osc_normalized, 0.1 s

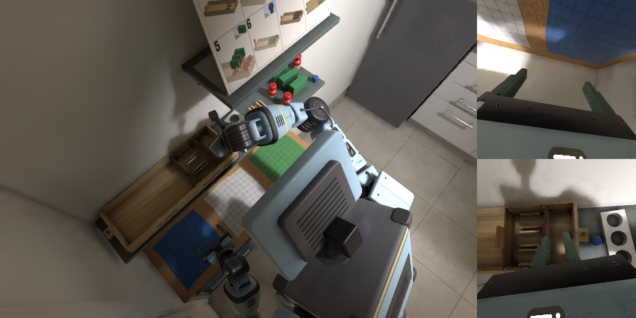R 608 -116 1165, 60 -7 -80, -5 -100 5, 26. L 501 139 856, 80 -17 -57, 20 98 -1, 110. Base. Camera 253 212 1978, 27 -35 -90, -84 -54 -4

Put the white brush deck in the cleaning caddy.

[-0.037, -0.061, -0.003, -0.036, 0.029, 0.090, 0.52, 0.000, 0.000, 0.000, 0.000, 0.000, 0.000, -1.00, 0.000, 0.000, 0.000]
